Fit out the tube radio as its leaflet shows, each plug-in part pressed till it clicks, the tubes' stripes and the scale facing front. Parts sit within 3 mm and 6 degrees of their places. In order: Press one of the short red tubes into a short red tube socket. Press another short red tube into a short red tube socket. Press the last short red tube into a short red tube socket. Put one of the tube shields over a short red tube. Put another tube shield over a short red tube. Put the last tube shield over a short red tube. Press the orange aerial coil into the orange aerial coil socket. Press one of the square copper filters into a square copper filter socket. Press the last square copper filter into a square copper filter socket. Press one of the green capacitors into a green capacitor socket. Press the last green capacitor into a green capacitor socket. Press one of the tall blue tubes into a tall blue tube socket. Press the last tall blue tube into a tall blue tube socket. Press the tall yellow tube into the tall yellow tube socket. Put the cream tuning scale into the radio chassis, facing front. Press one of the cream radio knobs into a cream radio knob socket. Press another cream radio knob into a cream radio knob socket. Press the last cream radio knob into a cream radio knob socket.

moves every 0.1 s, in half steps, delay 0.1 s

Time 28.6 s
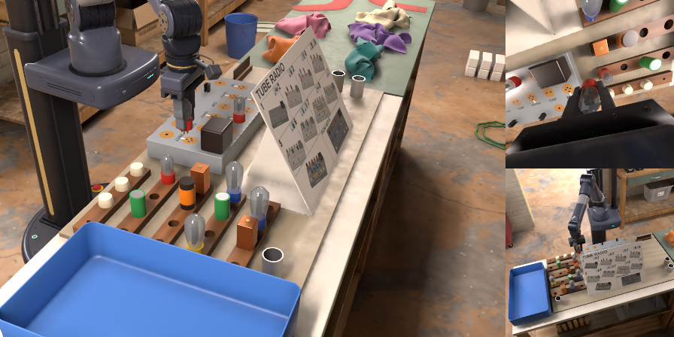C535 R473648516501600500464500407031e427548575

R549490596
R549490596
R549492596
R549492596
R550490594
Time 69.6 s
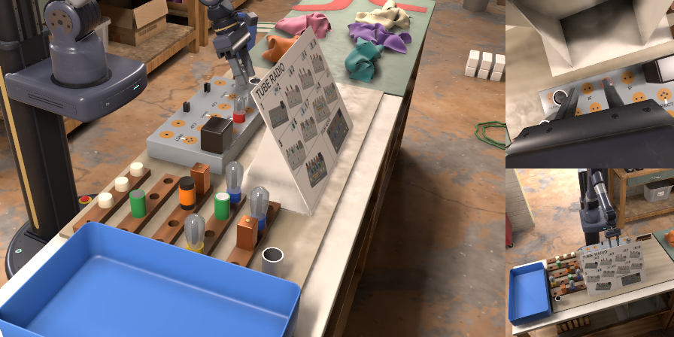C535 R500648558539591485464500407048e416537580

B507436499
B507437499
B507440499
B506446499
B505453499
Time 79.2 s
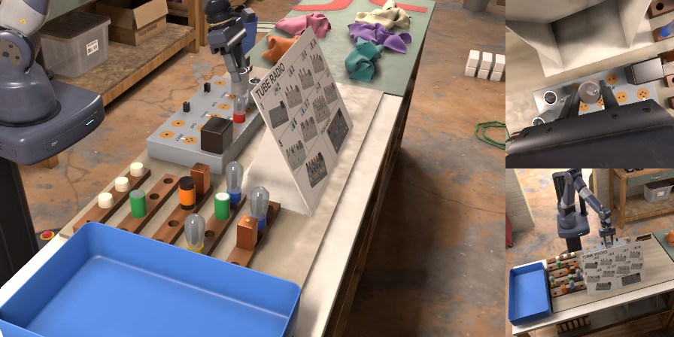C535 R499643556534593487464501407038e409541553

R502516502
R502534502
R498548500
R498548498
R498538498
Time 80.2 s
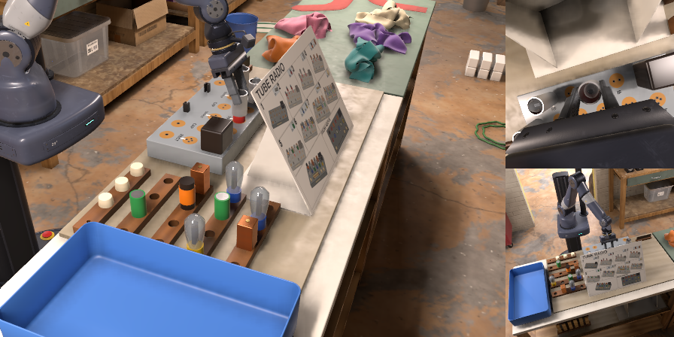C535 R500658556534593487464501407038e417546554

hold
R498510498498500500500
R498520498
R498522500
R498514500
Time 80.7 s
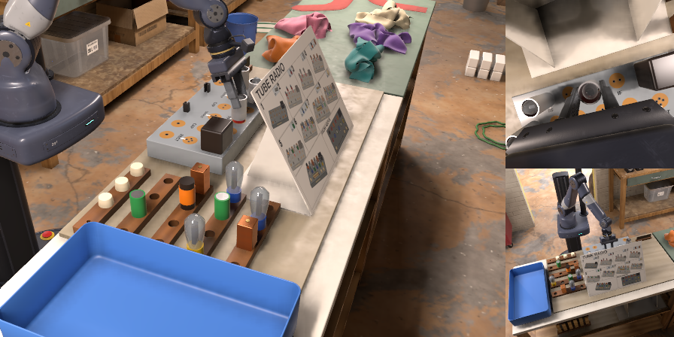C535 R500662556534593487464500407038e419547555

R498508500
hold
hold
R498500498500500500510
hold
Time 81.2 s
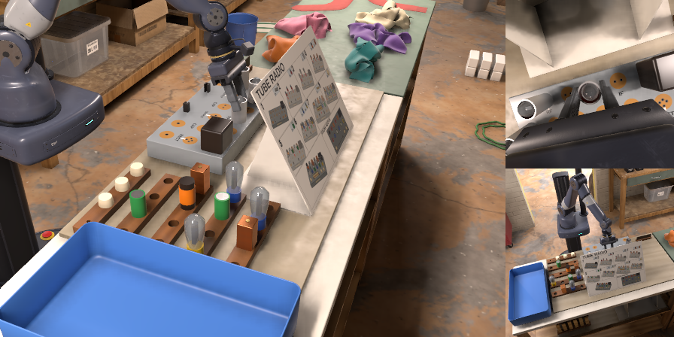C535 R500663556534593487464500407043e420548555

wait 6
R498496498
hold
hold
hold
R496470496
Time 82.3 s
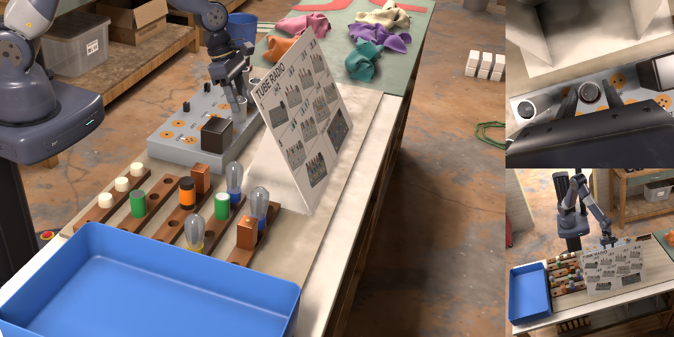C535 R500663556534593487464500407048e420548555

R495440491502500500497
R489422477
R482424460502500504500
R477436441503500508500
R473454422505500511500
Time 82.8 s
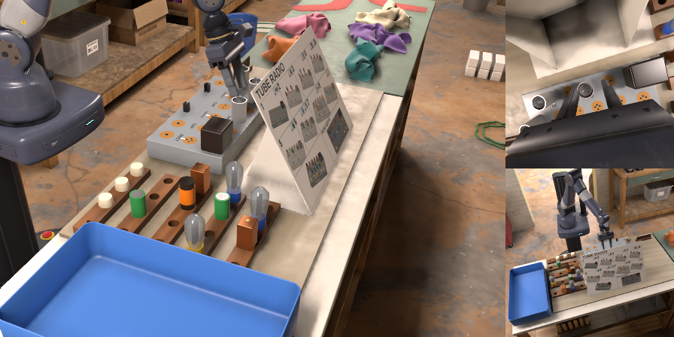C535 R497645548531594488464500407045e408541549

R468476414505500513500
R466494412505500513500
R464506409505500513500
R464514409505500513500
R466518410505500513500
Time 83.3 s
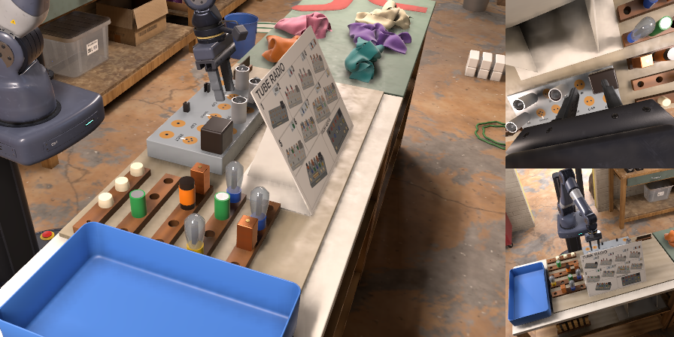C535 R488643523520598493464501407045e406539540

R466520410505500513500
R466520412505500513500
R466522414505500513500
R468522414505500513500
R468524412505500513500
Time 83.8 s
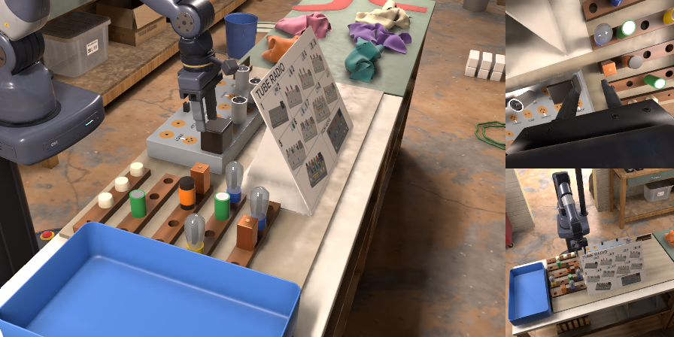C535 R479650499508600498465501406045e409543528

R468526412503500512500
R467530416503500510500
R473532433
R483534454
R491528477
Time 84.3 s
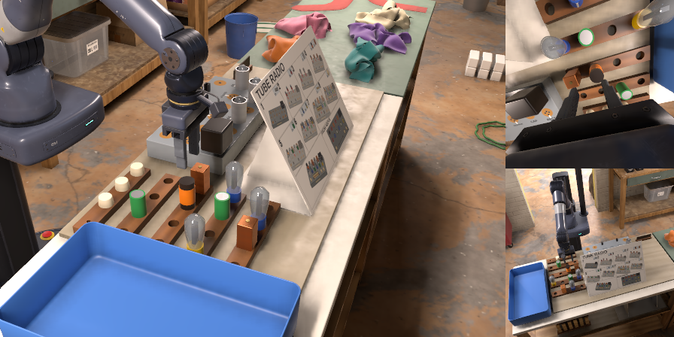C535 R472657480501600501465501407045e414549516

R495520491
R498510500
R500504502
hold
R498500502
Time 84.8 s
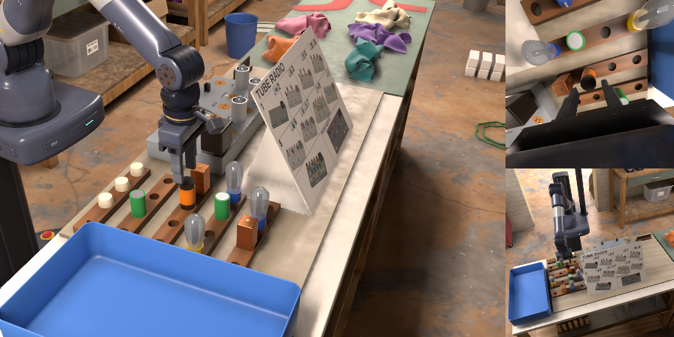C535 R472662478501600500464501407045e415551515

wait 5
R500498502
hold
hold
hold
R500504500
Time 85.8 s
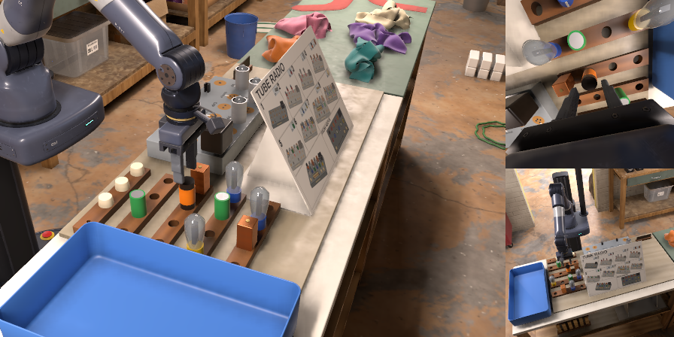C535 R472662478501600500464501407045e415551515

R504512500
R504526500
R500538500
R498542500
R498542502
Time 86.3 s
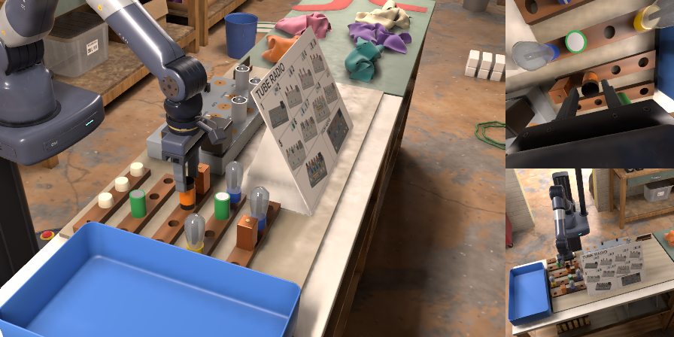C535 R473670478501600500464501407045e419554513

R498532502
R498522500
R498510500
hold
hold
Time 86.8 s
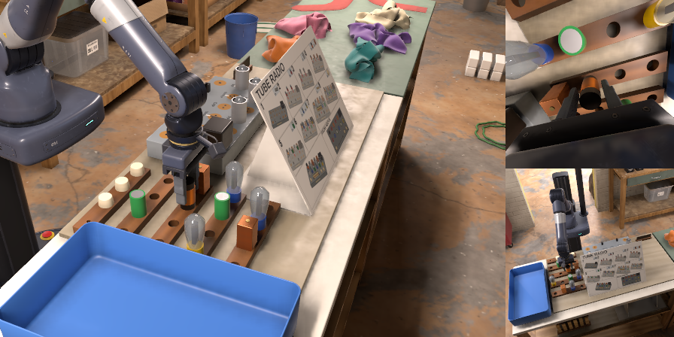C535 R473675478501600500464501407045e421557511

R498498500500500500460
R498498500500500500460
R498498500500500500460
R498498500500500500466
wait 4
R498482500
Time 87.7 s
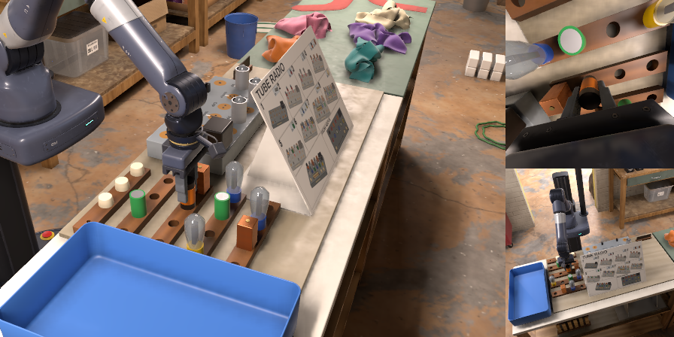C535 R473675478501600500464501407032e421557511

R500462502
R501438506
R502420514
R507410529
R513410546
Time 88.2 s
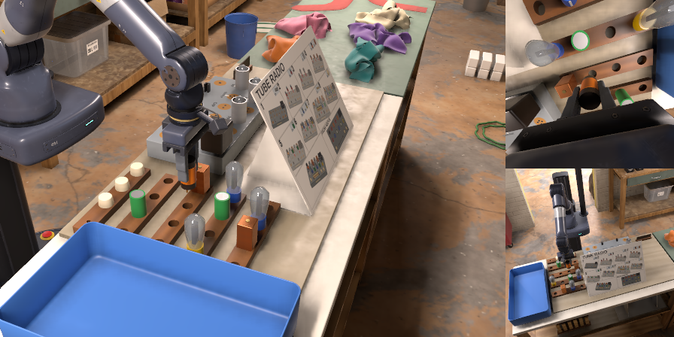C535 R474658481501600500464501407032e414549518

R521424567
R527440582
R532458592
R531472596
R533482598
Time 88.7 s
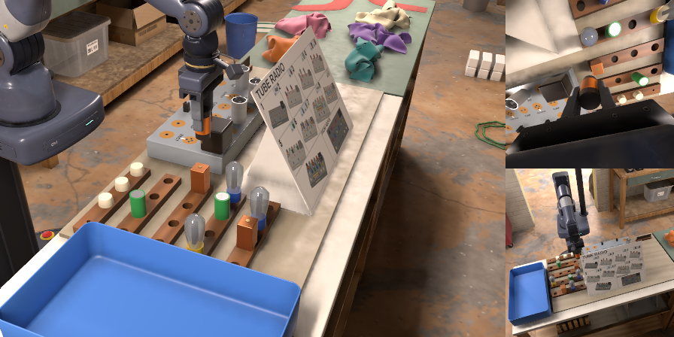C535 R483642507501600500464500407032e411543530

R535488601
R533494600
R533494600500500500500
R533492600
R535494601
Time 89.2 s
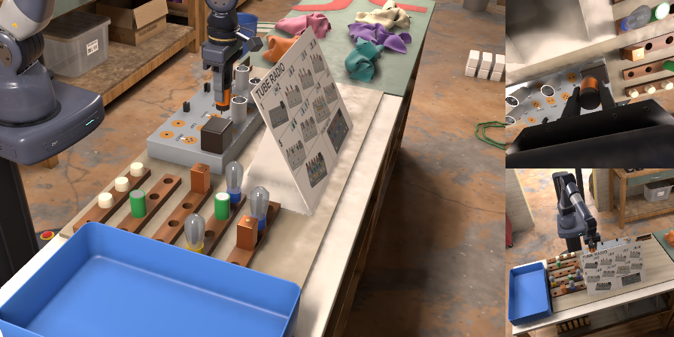C535 R491641532501600500464500407032e415544541

R535494601
R533494600
R533492600
R535494599
R535494599
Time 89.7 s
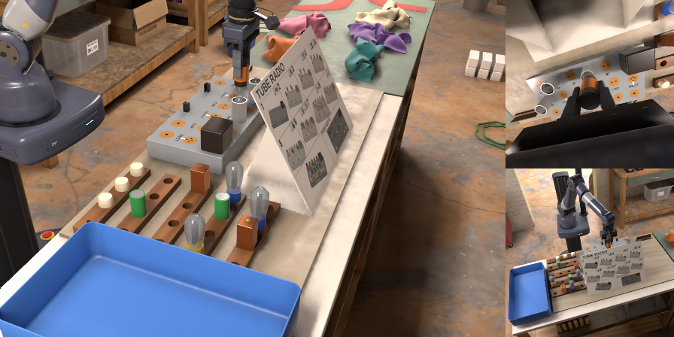C535 R501639560501600500464500407032e422549552

R533496598
R533498600
R533502598
R533512598
R530522592
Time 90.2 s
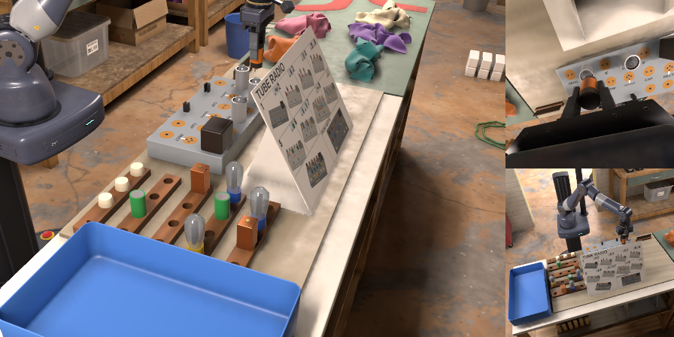C535 R511641588501600500464500407032e431560565

R523532567
R514538540
R504534517
R500522504
R498510498
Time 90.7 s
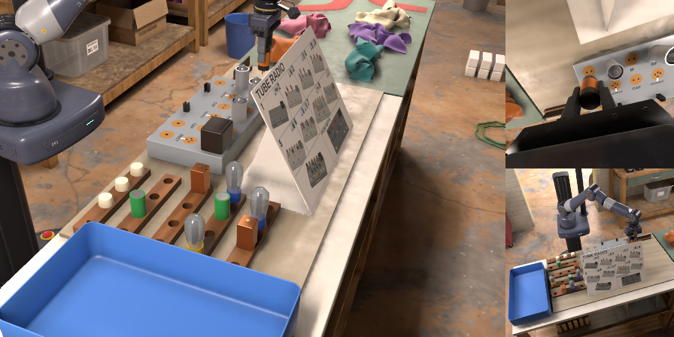C535 R514649599501600500464501407032e436568571

R498504498
hold
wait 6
R496498498
hold
hold
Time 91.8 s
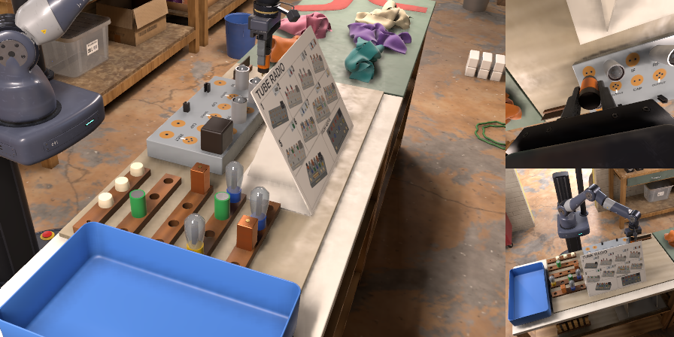C535 R514650598501600500464501407032e436568571

hold
R500514500
R502530500
R500542500
R498542500
R498534500
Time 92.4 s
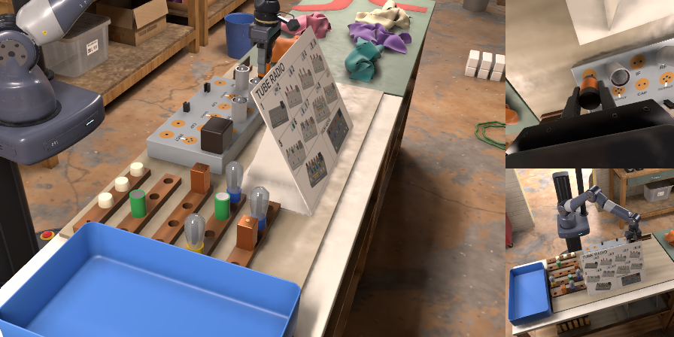C535 R514659599501600500464501407032e438571572

R498524500
R498520498
R498520498
R498514498
hold
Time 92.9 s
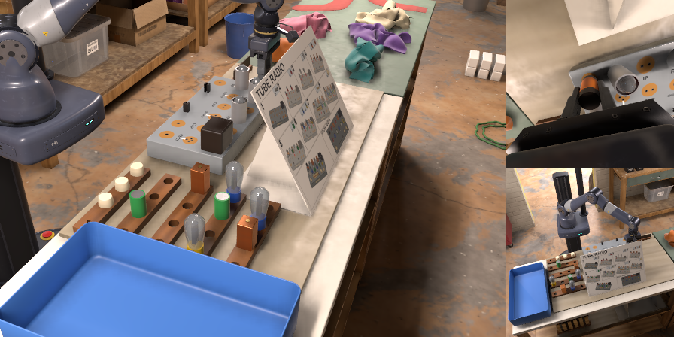C535 R515664599501600501464501407032e439573572

hold
hold
R496510498
R496518498
R496524498
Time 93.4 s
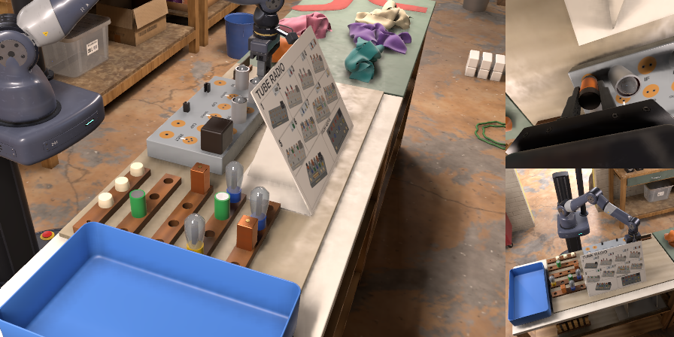C535 R515665599501600501464501407032e440573572

R496526498
R496520498
R496518498
R496508498
R496498498
R496496498
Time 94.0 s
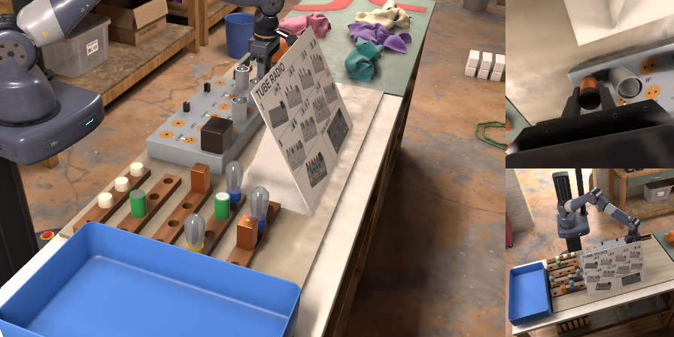C535 R515666599501600501464501407032e440574572

hold
hold
R496496498500500500510
hold
hold
hold
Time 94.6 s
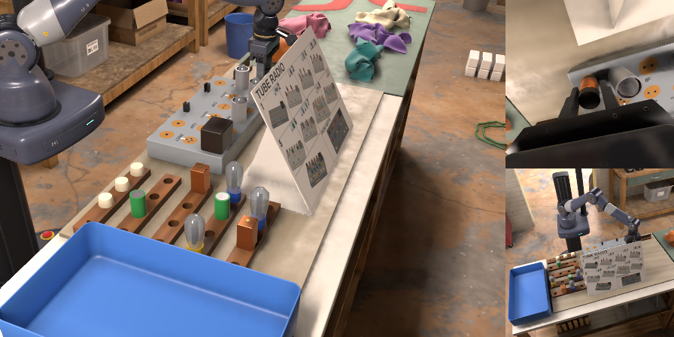C535 R514666598501600501464501407042e440573572

hold
R498498500
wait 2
R496470498
R493438495
R485414486
R475408475
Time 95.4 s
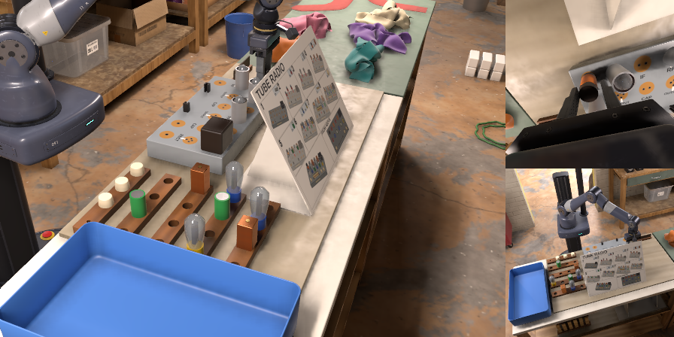C535 R514657598501600501464501407042e436568571

R462408461
R451420450
R445434439
R439450431
R436466422
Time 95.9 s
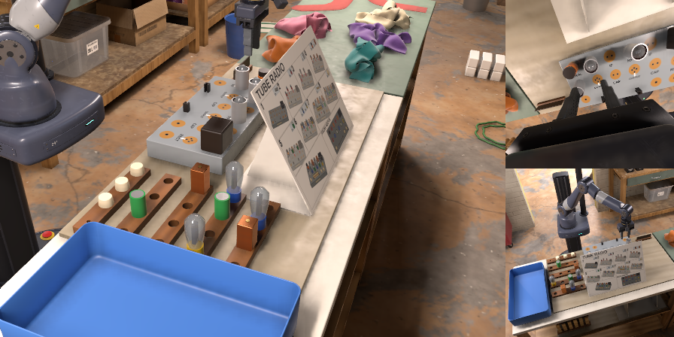C535 R502636585502600501465501407042e421550561

R437478416
R442488413
R444494409
R448500406
R455502404
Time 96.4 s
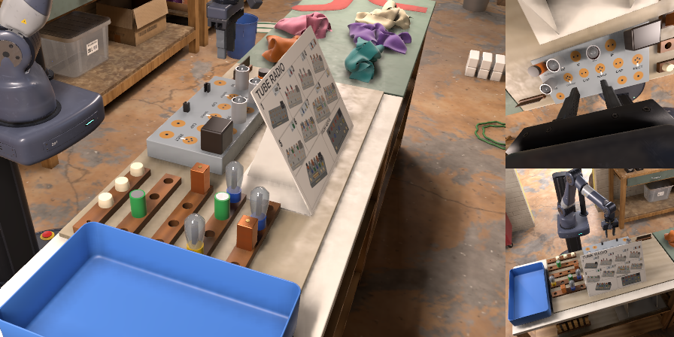C535 R487632561502600501464501407042e407540550

R459502401
R465502399
R471502398
R480502397
R486502396
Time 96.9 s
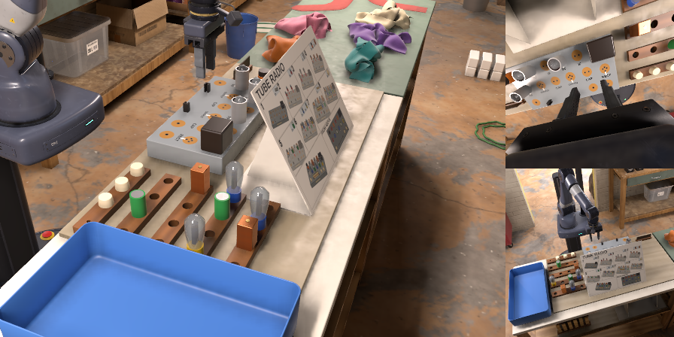C535 R478633534501600501464501407042e401537541

R492502394
R500502395
R508502396
R514502395
R520502398500500500500
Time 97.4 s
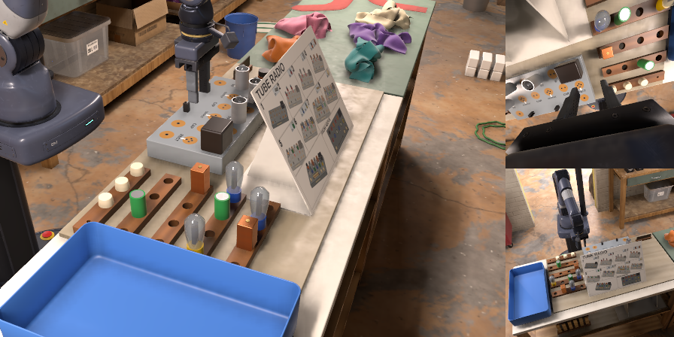C535 R478634502501600501465501407042e405540531

R526502398
R531502401
R535506401
R539510404
R545516407
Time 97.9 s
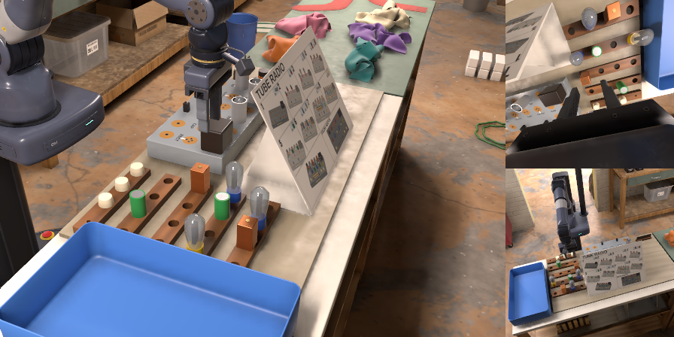C535 R487635477501600501464501407042e417552516

R548524411
R548536417
R545548425
R542566436
R534578450
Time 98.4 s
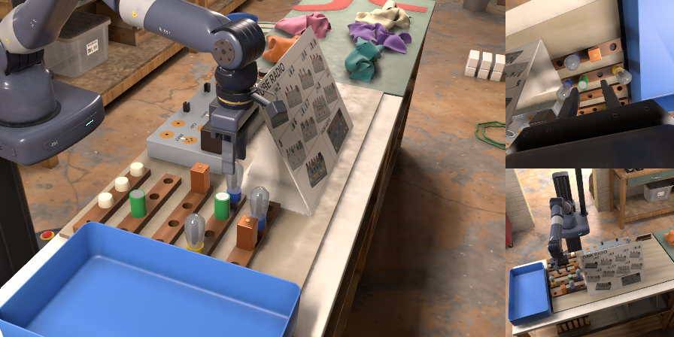C535 R501647453501600501464501407042e432576501

R522574470
R510560487
R502538498
R500524500
R500512502
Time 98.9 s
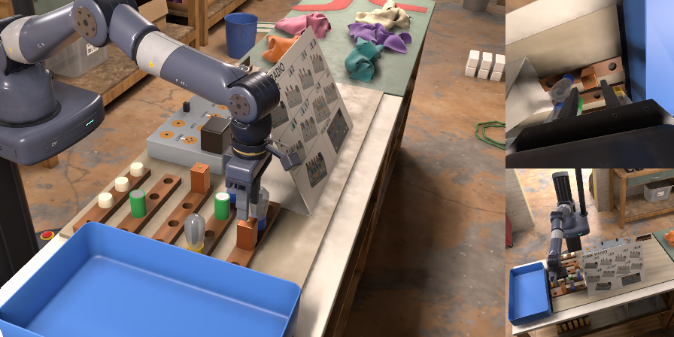C535 R504661449501600501464501407042e436587497

R498504502
hold
R498498500
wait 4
R498498502
hold
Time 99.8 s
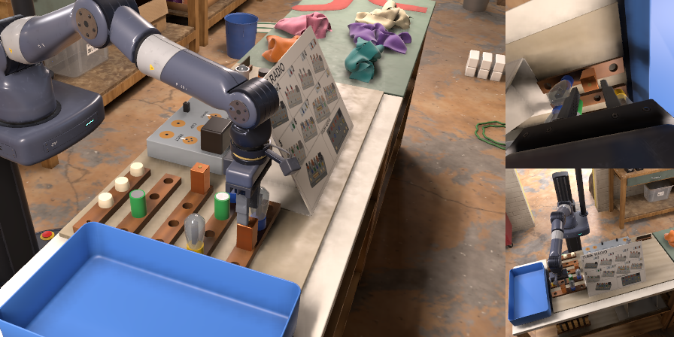C535 R504663449501600500464501407042e436586497

R500498502
hold
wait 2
R498518500
R498538500
R498546500
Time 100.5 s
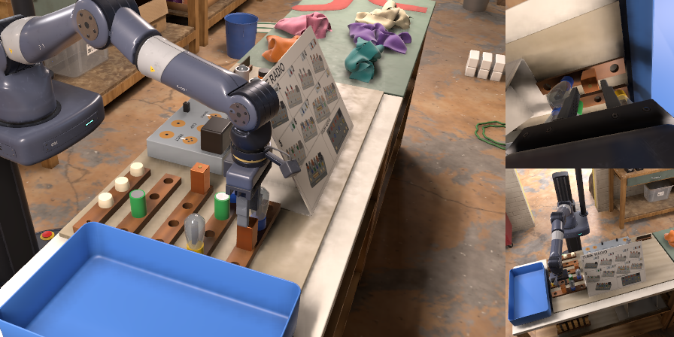C535 R504667449501600500464501407042e436588497

R498542500
R500532500
R498522500
R498512500
hold
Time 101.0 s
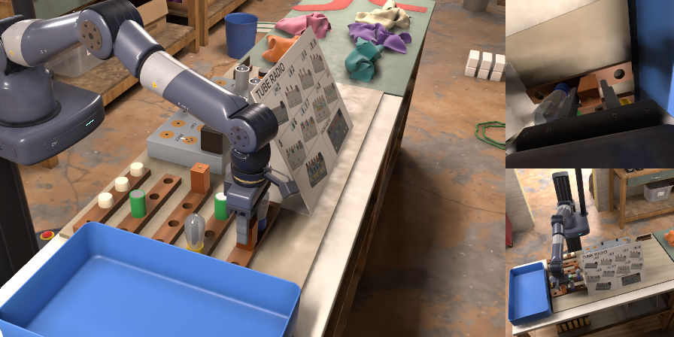C535 R504675449501600500464501407042e437592496

hold
R498496502500500500460
R498498502500500500460
R500498502500500500460
hold
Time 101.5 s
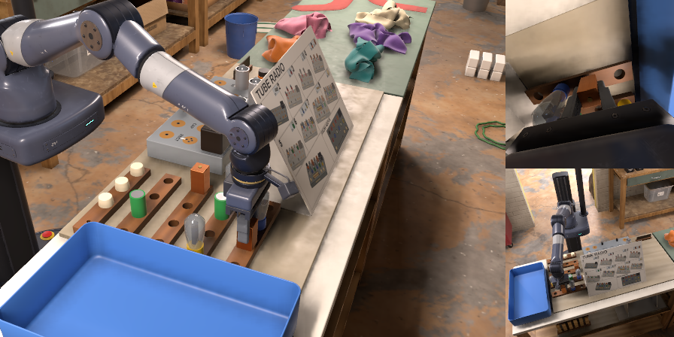C535 R504675449501600500464501407032e437592496

R498498500
hold
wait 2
R498480502
R498460502
R498436504
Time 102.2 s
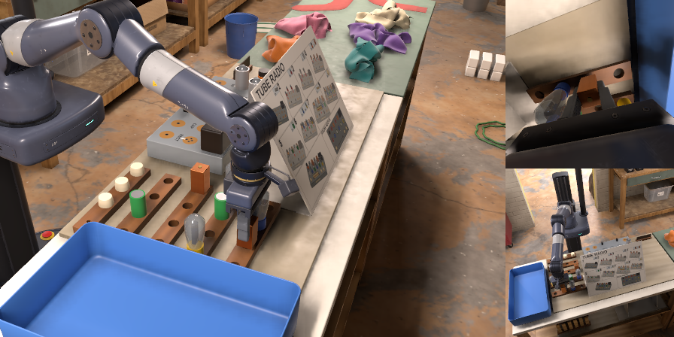C535 R504669449501600500464501407031e437590497

R495420506
R490406515
R483400526
R477404542
R472414555
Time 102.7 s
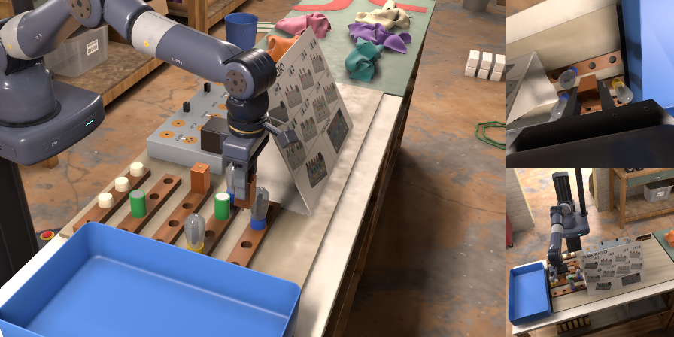C535 R501647455501600500465501406031e431574502

R466432571
R462450584
R463472596
R464488601
R470500601
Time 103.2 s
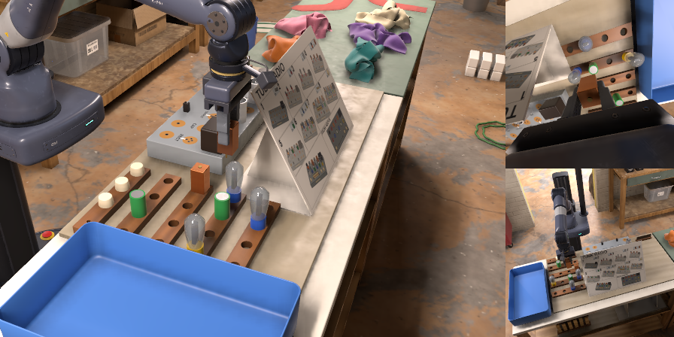C535 R492636478501600500465501407031e420553517

R476506604
R482510605
R486512605
R492512604
R498512604
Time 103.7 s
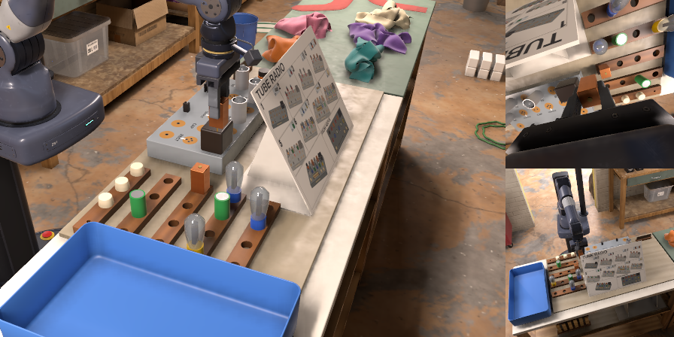C535 R488639507501600500464501407031e413545531

R504512607
R508514604
R512518602
R515524596
R515528578
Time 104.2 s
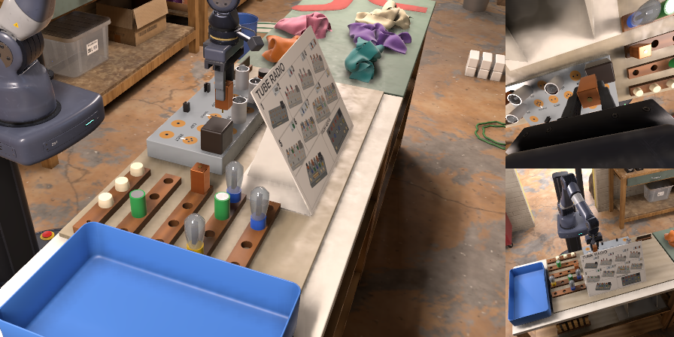C535 R491644535501600500464501407031e415545542

R512528552
R505524525
R501518506
R498512498
hold
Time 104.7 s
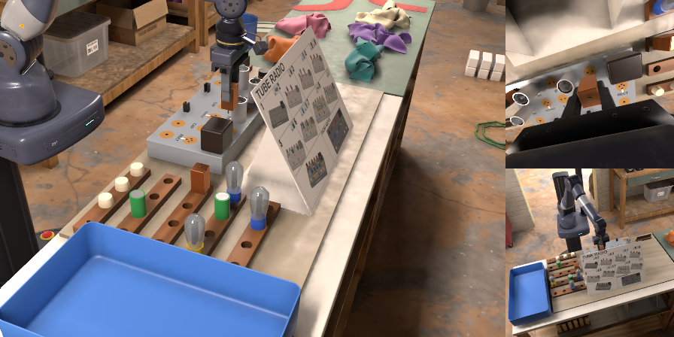C535 R493650543501600501464501407031e419547545

hold
R498498500
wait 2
R500514498
R502530498
R500540498
R498542500
